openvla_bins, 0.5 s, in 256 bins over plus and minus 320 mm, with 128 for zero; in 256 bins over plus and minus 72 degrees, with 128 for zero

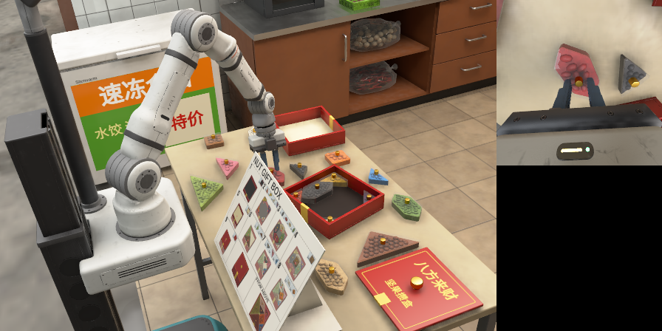R 76 9 1692, 16 92 37, 94 -25 23, 27. Base. Camera 983, -9 -83 -55

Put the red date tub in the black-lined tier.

128 128 128 128 128 128 0 128 128 128
